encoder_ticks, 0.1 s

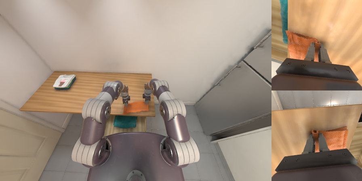R joints -9 66 24 54 1 42 -86, 518 -117 817, -12 -1 -99, -99 -7 12, 18. L joints -11 56 40 51 3 40 -77, 488 99 816, -12 -1 -99, 99 8 -12, 18. Torso joints 786. Base. Head 0 52. Camera 18 0 1655, 62 0 -79, 0 -100 0
1949,2797,2326,2665,2058,2530,1072,18,1924,2685,2503,2629,2081,2498,1173,18,786,0,0,2048,2047,2639

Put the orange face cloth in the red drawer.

1948,2792,2333,2672,2058,2517,1073,16,1924,2682,2508,2634,2082,2491,1173,15,786,0,0,2048,2048,2639
